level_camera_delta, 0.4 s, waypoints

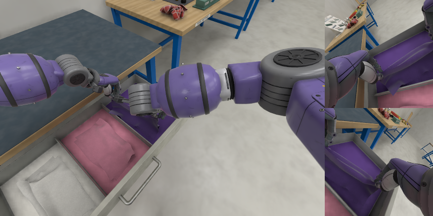R -24 483 312, -3 100 -7, 42 8 91, 0, tips 16 44 123, 22 53 126, 3 50 125, -12 47 122. L -205 482 402, -4 100 -7, -46 -8 -88, 0, tips 18 -44 122, 22 -58 125, 4 -53 123, -13 -52 122. Base. Head 6 54. Camera 1278, 0 81 58, 100 0 0

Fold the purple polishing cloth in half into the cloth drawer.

R511518510499507501500t503520491i498482492m501493496r500500500 L517518522500506500500t500482492i498514494m500503498r500500500 B500500500
